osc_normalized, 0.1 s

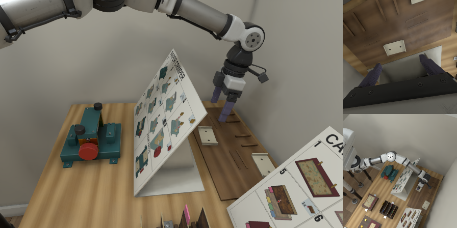R 867 26 146, -14 3 -99, -37 -93 2, 102. Base. Camera 490 -391 480, 37 74 -57, 91 -40 7

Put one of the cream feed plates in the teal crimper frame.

[-0.006, 0.028, -0.076, 0.005, -0.005, 0.010, -0.86, 0.000, 0.000, 0.000]
